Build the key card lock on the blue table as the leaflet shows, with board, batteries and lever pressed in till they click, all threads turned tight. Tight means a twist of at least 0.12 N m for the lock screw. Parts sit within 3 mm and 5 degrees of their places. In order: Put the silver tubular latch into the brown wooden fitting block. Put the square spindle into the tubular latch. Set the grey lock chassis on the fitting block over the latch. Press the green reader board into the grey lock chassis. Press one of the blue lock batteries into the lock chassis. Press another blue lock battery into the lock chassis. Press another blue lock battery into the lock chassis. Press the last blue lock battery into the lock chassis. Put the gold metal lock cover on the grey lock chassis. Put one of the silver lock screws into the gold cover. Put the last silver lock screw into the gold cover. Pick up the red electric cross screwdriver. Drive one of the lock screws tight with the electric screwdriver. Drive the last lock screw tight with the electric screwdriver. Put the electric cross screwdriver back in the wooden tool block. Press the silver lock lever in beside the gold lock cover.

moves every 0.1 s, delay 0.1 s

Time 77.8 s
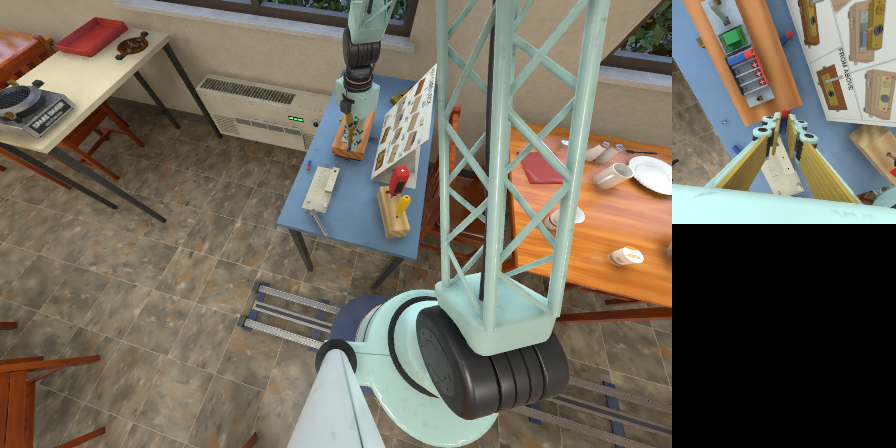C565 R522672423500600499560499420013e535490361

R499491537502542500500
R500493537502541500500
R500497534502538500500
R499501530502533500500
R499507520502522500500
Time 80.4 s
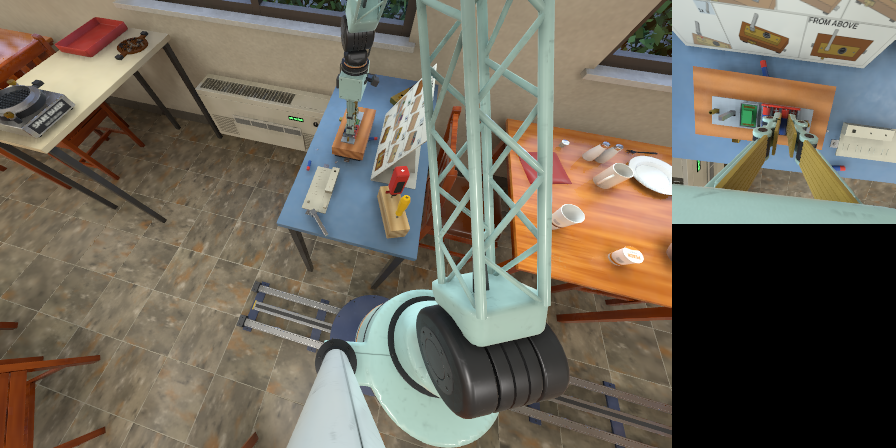C565 R521677447501600500474500403013e535502372

hold
hold
R500496500
R501490500
R500488500
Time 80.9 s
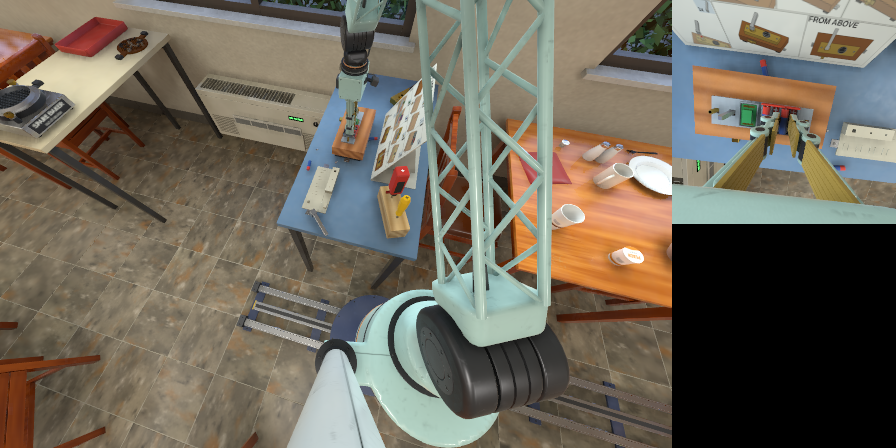C565 R521677446501600500474500403020e535502372

hold
R500499500500500501500
hold
hold
hold
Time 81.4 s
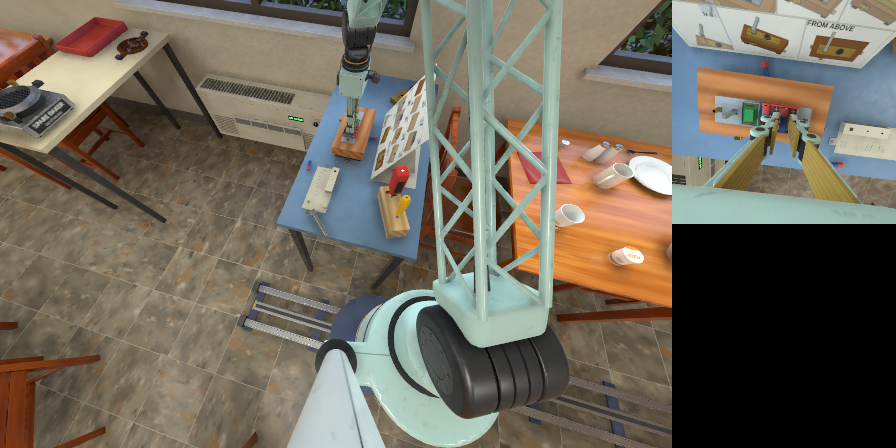C565 R521674446500600500474500403019e535501370

R500500500500500500481
hold
hold
hold
hold
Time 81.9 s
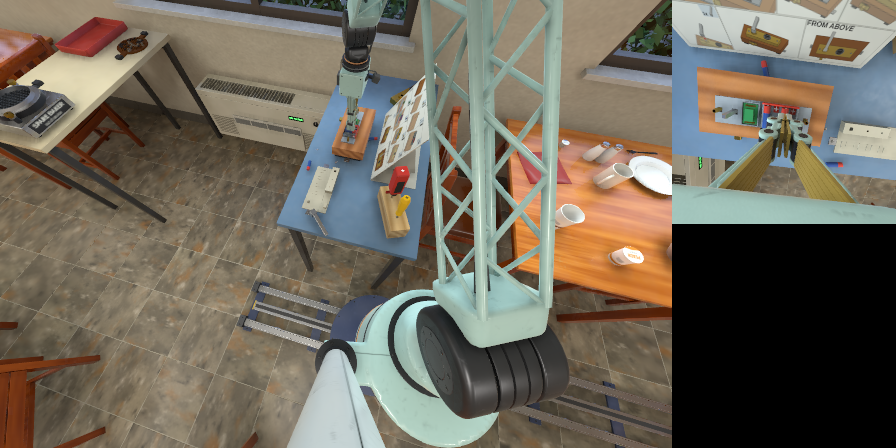C565 R521674446500600500474500403000e536500370

hold
R500502500
R500506500
R500509500
R500510500
R500511500
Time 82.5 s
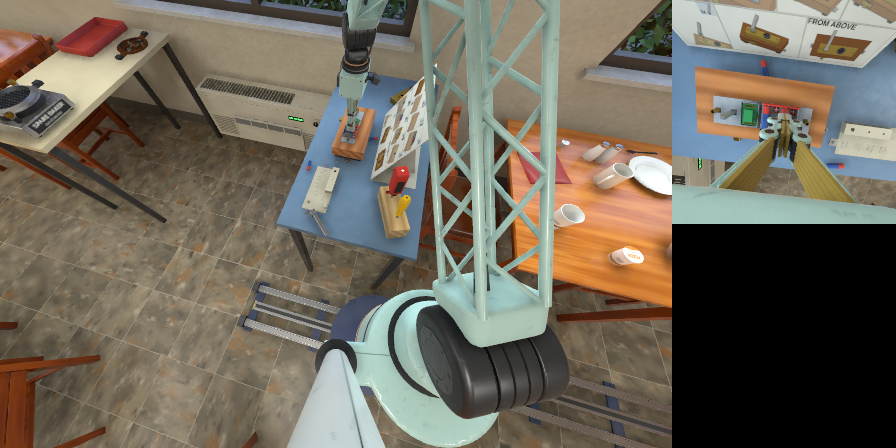C565 R521676447500600500474500403000e536501371

R500512500
R500512500
R500513500
hold
R500513500500500500500
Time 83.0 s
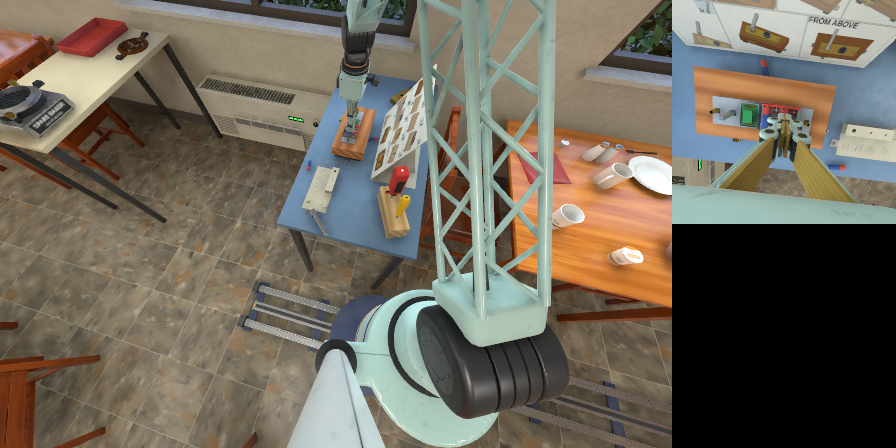C565 R521677447500600500474500403000e535502372

hold
hold
R500503500500500500526
R501493500
R509487502
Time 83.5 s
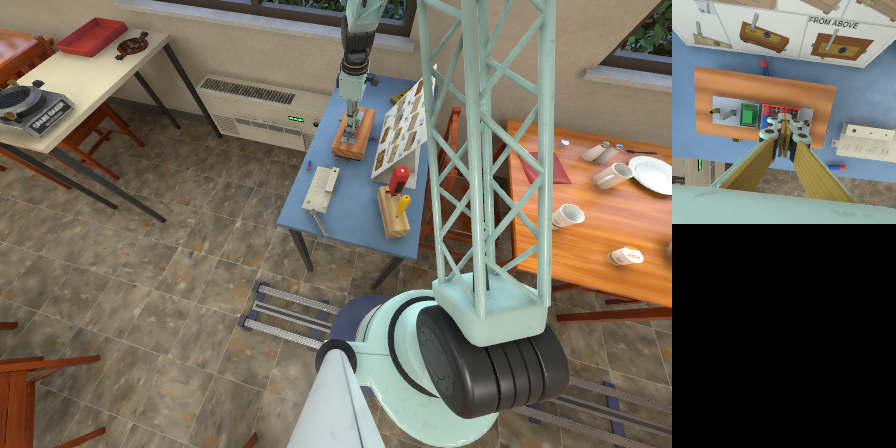C565 R521677447500600500474500403000e535502372

R520485504
R534493508
R544501510
R548507511
R546511511
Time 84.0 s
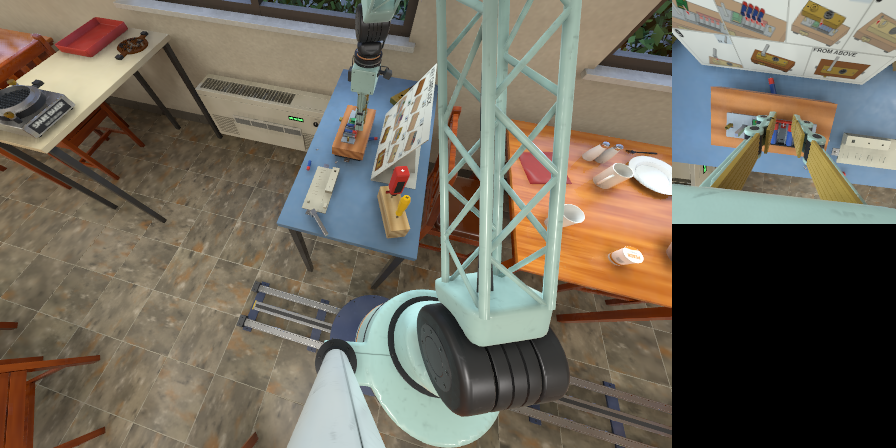C565 R534673450500600500474500403032e543500371

R538516510
R529522508
R517522504
R507516501
R501510500
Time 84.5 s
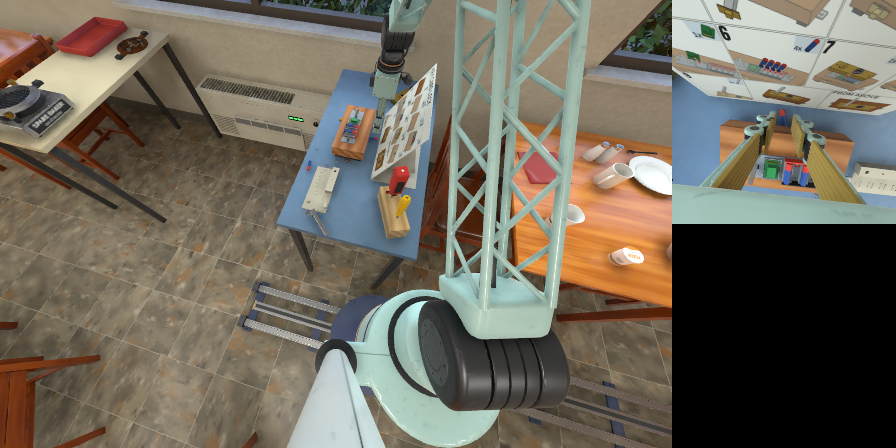C565 R552681454499600500474499403032e555507377

R500506500
R500502500
hold
hold
hold
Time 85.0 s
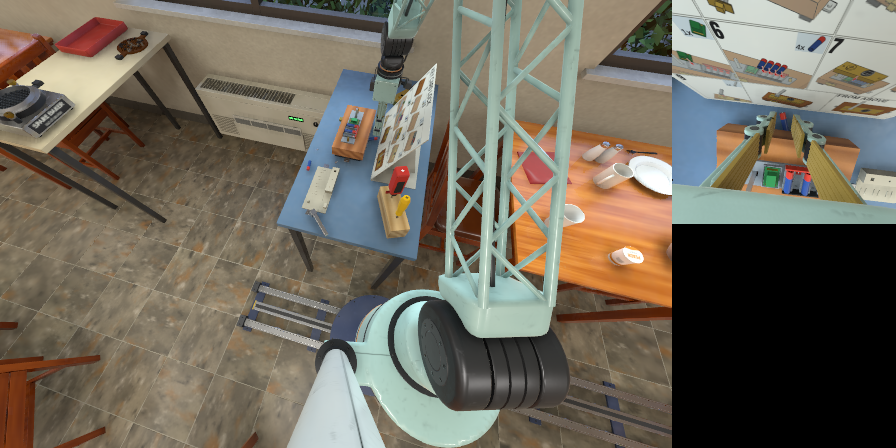C565 R552684454500600500474500403032e555509378

hold
R496510501
R494520502
R494524502
R498520501
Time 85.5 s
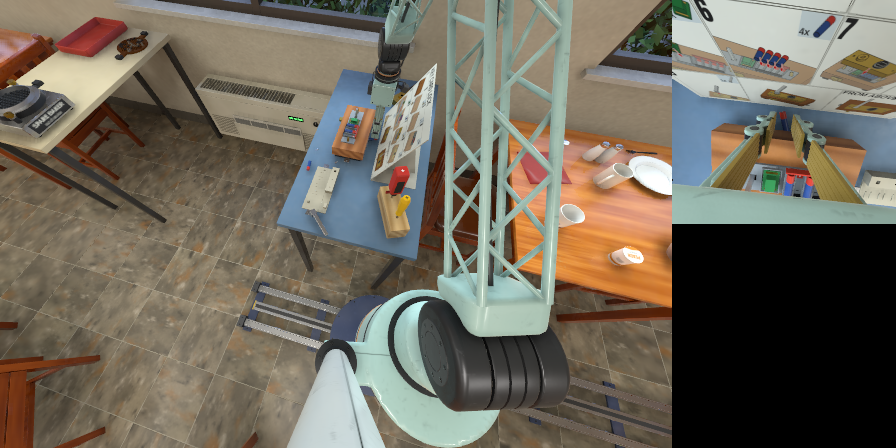C565 R551690454500600500474500403032e554511380

R500513501
R500510500
R500506500
R500503500
hold
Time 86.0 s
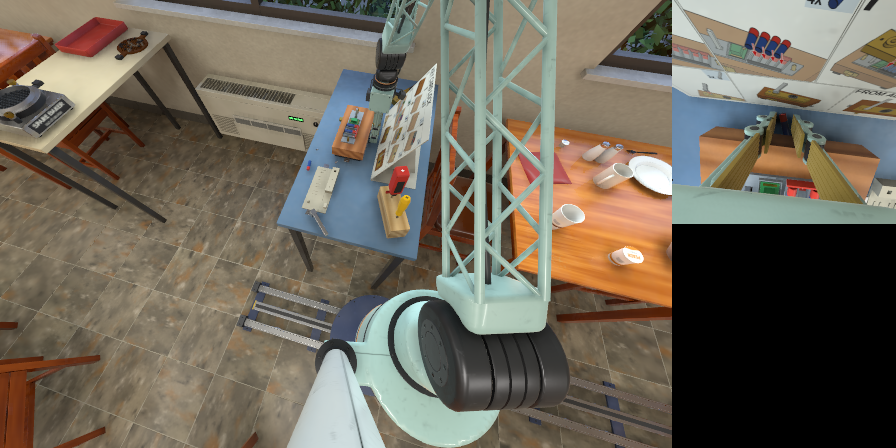C565 R550695455500600500474500403032e553516383

hold
R500500500
hold
R500500500500500500475
hold
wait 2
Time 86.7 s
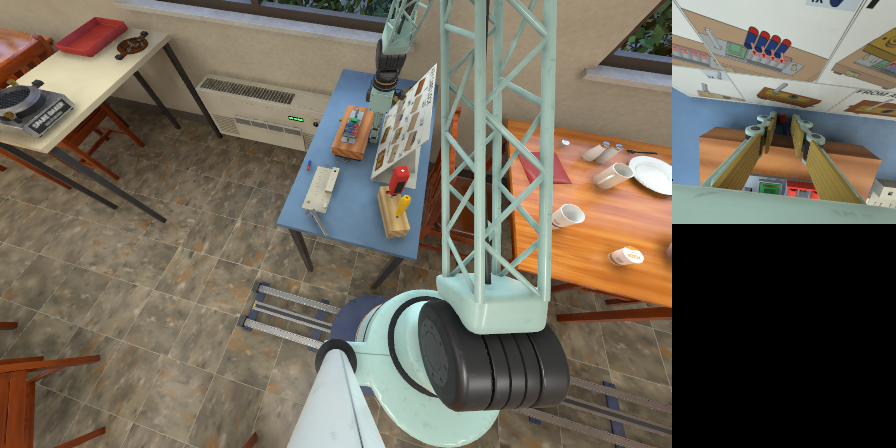C565 R550696455500600500474500403025e553517383

hold
hold
hold
R502498499499500497500
R503496499498500494500
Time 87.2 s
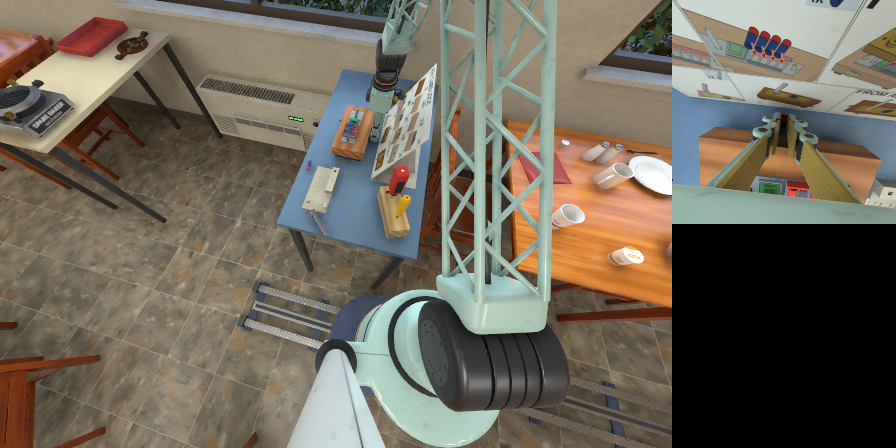C565 R550696455501600500474500403013e553517383

R504495499497500491500
R506495498497500491500
R505494498498500493500
R504490499499500496500
R503485500500500499500
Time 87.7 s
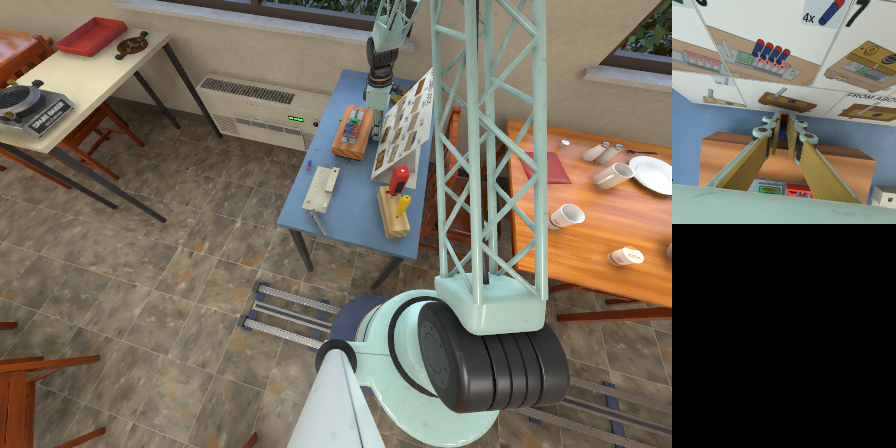C565 R553692454513599497474500403013e548516383

R503480500501500503500
R502475499501500507500
R500470499502500509500
R491466498501500508500
R481464498501500506500
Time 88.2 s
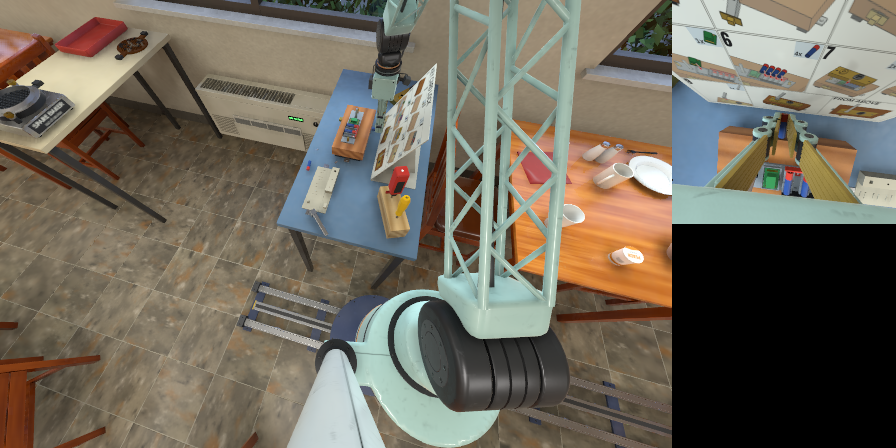C565 R553680454505600500474501403013e552508378

R464471497
R452481495
R446491495499500500500
R451497495
R467504497
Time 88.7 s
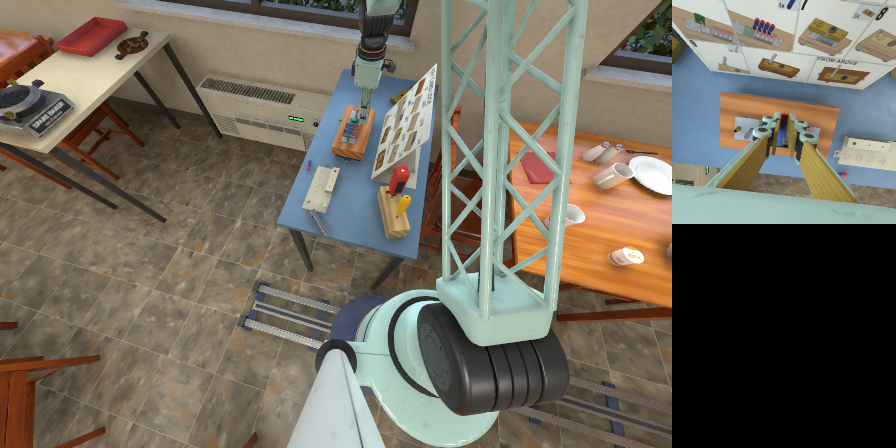C565 R532669452502600500474500403013e544499371

R482510498
R493510499
R497506500
R499502500
hold
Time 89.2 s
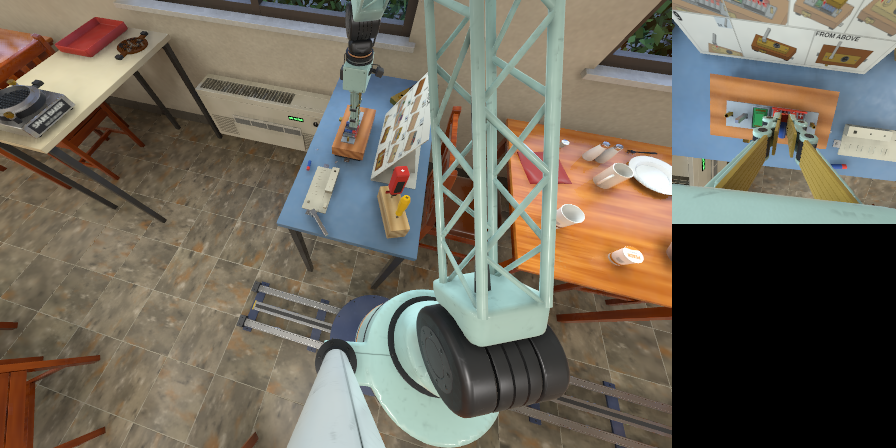C565 R524672451501600500474500403013e538501371

hold
hold
hold
R499502500499500497500
R498504500499500495500
R498506500499500493500
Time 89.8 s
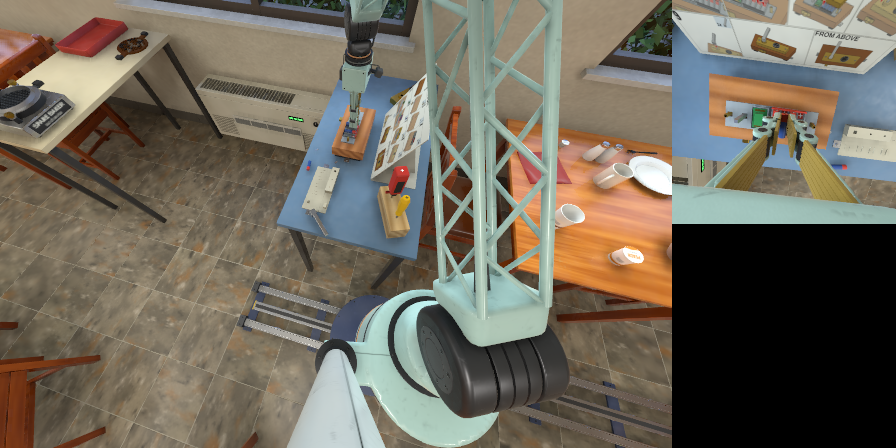C565 R524673451502600499474500403013e537502372

R499506500499500494500
R499506500
R500505500
hold
R500501500
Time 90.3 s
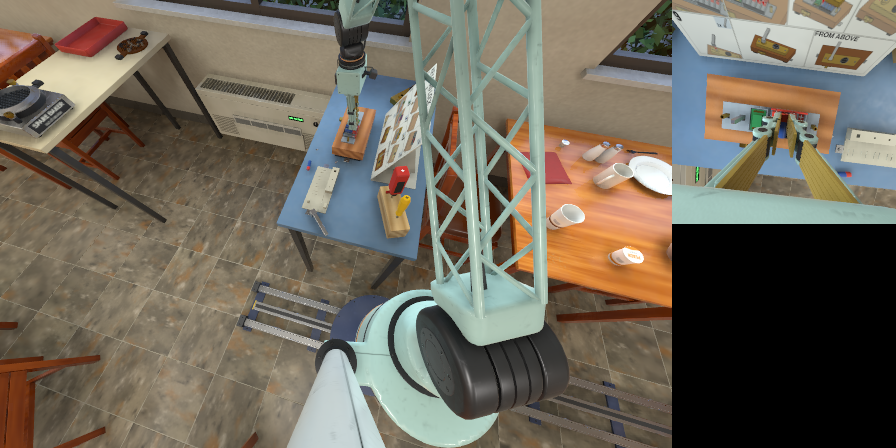C565 R524676450509600498474500403013e533505373

R500501500
hold
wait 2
R500500500500500500510
R500500500500500500506
hold
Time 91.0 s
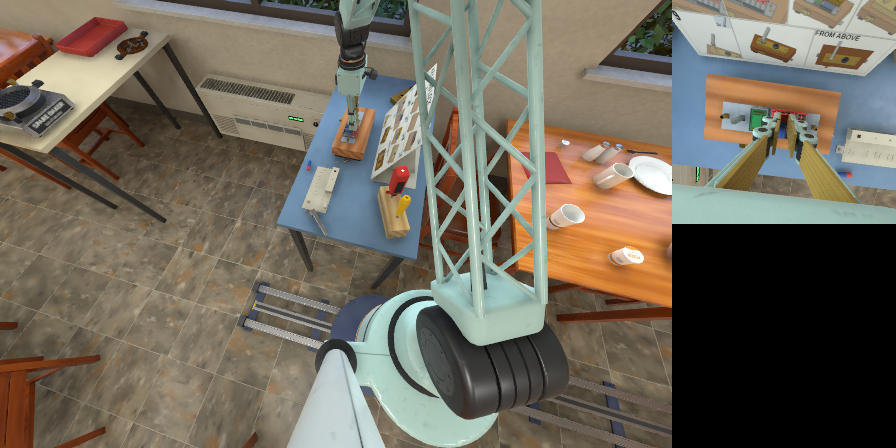C565 R524676450509600498474500403013e533505373

hold
R500500500500500501500
R500497500500500503500
R500496500501500505500
R500495500502500506500
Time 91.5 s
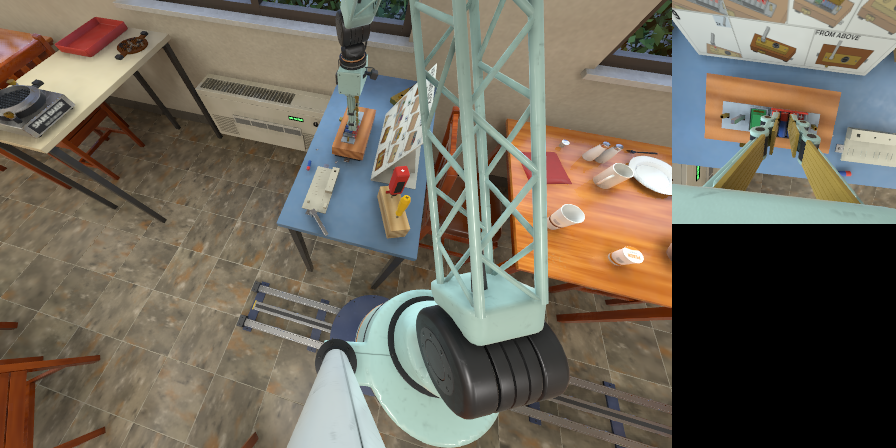C565 R524675450507600498474500403020e534505373

R500497500502500505500
R500499500501500503500
hold
R500500500
hold
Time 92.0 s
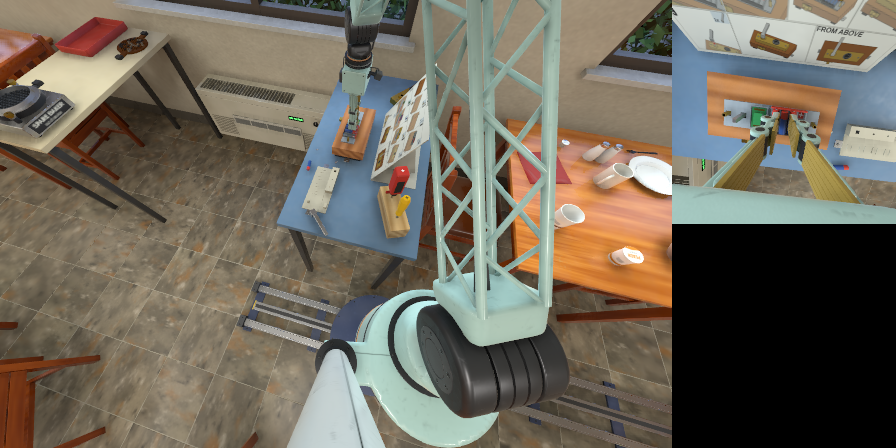C565 R524674450500600500474500403020e537502372

hold
R500501500500500500481
hold
R500500500
hold
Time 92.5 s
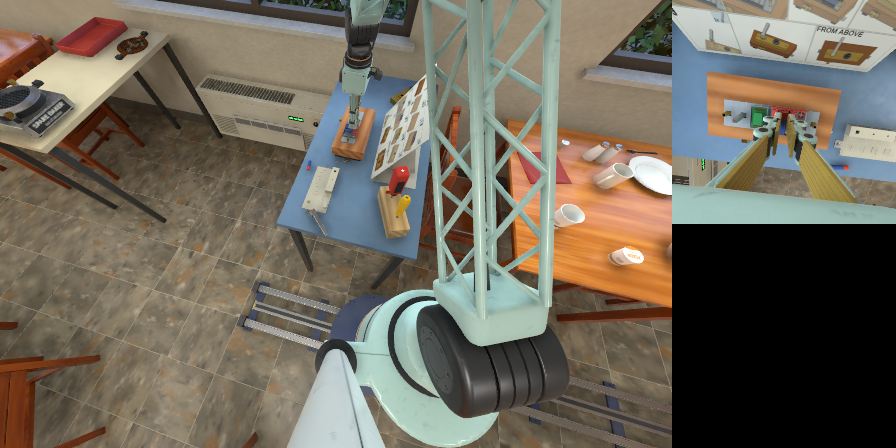C565 R524674450500600500474500403005e537502372

R499500500
R497504501
R495508501
R496510501
R498510501
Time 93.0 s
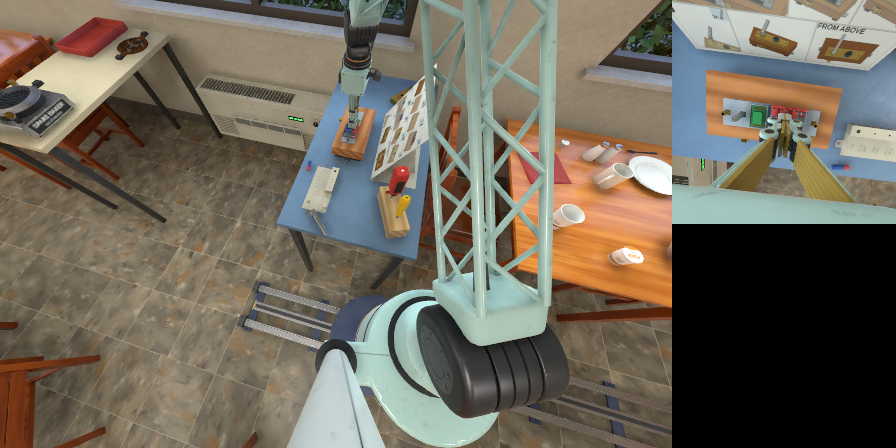C565 R522676451500600500474500403000e536504373

R499510501
R499512501
R499513500
R499514500
hold
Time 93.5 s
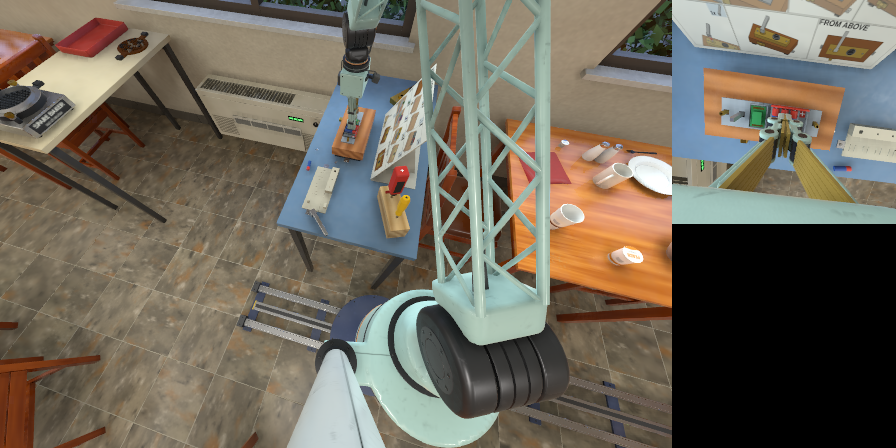C565 R522677451501600500474501403000e536505374

hold
R499502500499500501540
R497492499500500501540
R489486492500499501540
R479484484500498500540
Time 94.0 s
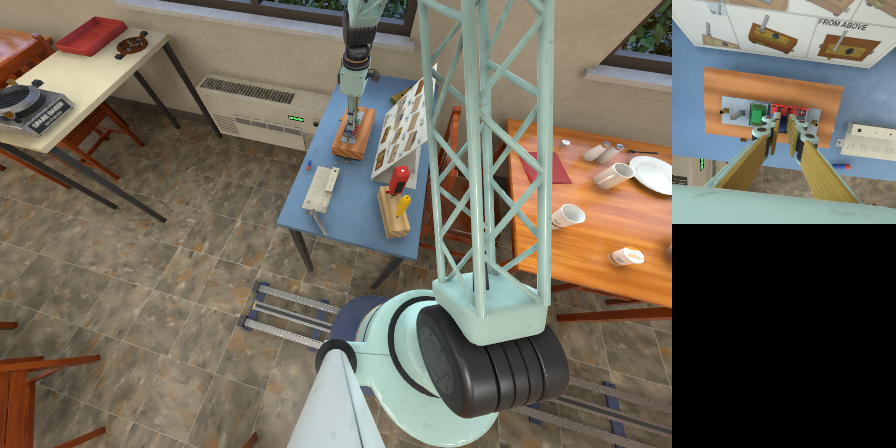C565 R521675450500600500474500403023e536503373

R469492476500497500531
R461498470500497500500
R458501466500497500500
R457502467499497500500
R458502468499497500500
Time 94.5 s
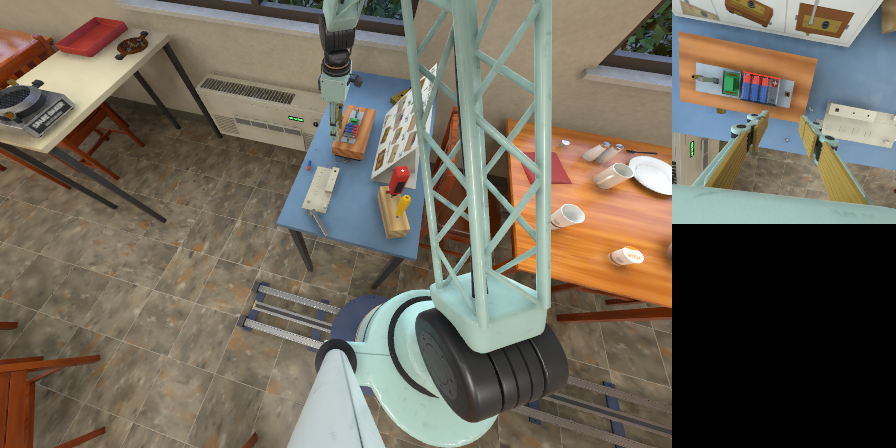C565 R503672436500600501479501402061e526496365

R458502468499497500500
R458503467499497501500
R459506468499497501500
R465514472498497501500
R471520477
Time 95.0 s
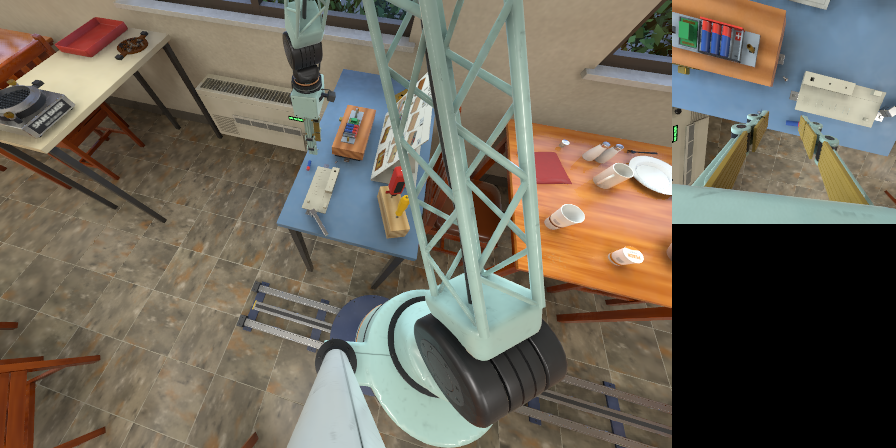C565 R480675418501600501485501401061e508494356

R483521487499499501500
R492517494
R498511499
R500507500
hold
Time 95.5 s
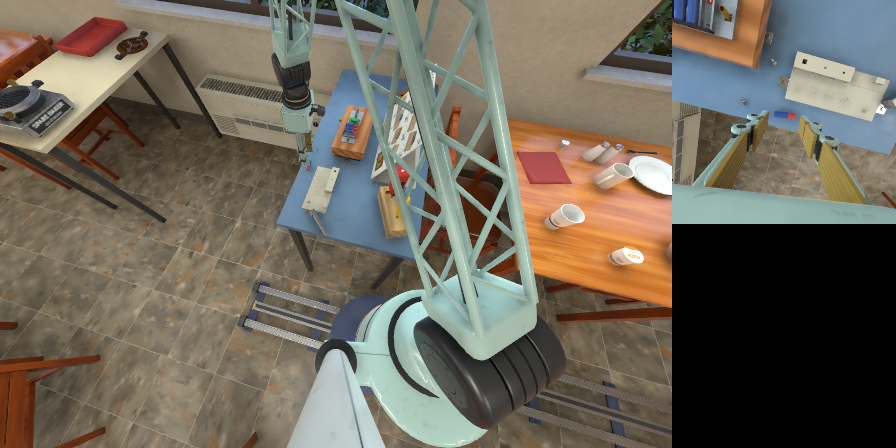C565 R475683414501600500486501401061e503498358

hold
hold
hold
hold
R497510500
R494520500500499500500
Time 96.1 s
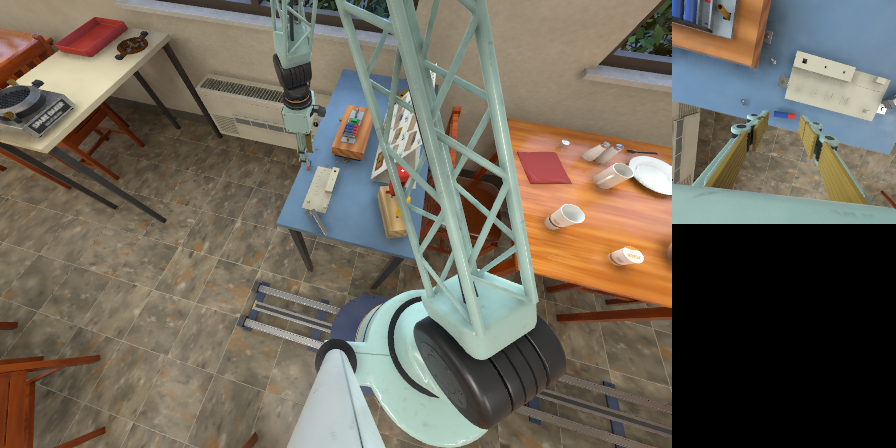C565 R475684414500600500486500401061e502499358

R494524501
R497519501
R500513499
R500510499500500501500
R500505499
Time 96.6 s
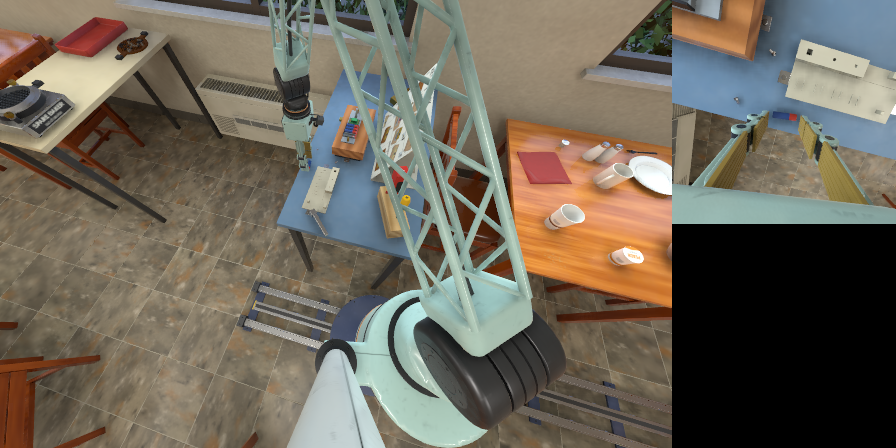C565 R474693414501600500487500401061e500506362

R500503501
R500502500
hold
hold
hold
